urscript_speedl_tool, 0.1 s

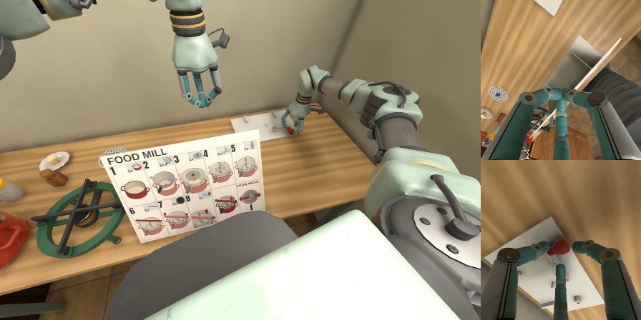R 248 544 621, -2 100 6, -71 3 -71, 43, tips 0 -29 146, 25 15 147, -25 14 147. L -95 254 386, -1 100 0, 98 1 -18, 0, tips 0 8 144, 6 -2 143, -5 -2 143. Base. Head -24 52. Camera 599, 0 79 61, 100 0 0

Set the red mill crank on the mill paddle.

speedl(in_tool([0.000, -0.006, 0.041, 0.00, 0.00, 0.00]), a=5) # right
rq_move(190) # right
set_thumb([0.000, -0.005, 0.012]) # right
set_index([0.028, 0.019, 0.020]) # right
set_middle([-0.038, 0.019, 0.020]) # right
speedl(in_tool([0.000, 0.000, 0.000, 0.00, 0.00, 0.00]), a=5) # left
rq_move(255) # left
set_thumb([0.000, 0.041, 0.021]) # left
set_index([0.060, -0.029, 0.030]) # left
set_middle([-0.050, -0.019, 0.029]) # left
set_base([0.000, 0.000, 0.00])
set_head([0.00, 0.00])
